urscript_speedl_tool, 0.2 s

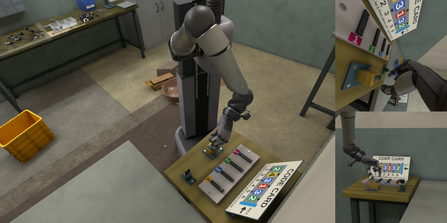R 94 620 448, -65 76 6, -13 -3 -99, 15, tips 13 20 105, 12 58 105, 6 36 62, -8 34 55. Base. Camera 695, -8 70 71, 99 11 0

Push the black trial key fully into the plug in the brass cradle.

speedl(in_tool([-0.001, -0.003, 0.003, -0.54, 0.33, -0.81]), a=5)
rq_move(207)
set_thumb([0.000, 0.000, 0.000])
set_index([0.000, 0.000, 0.000])
set_middle([0.000, 0.000, 0.000])
set_ring([0.000, 0.000, 0.000])
set_base([0.000, 0.000, 0.00])
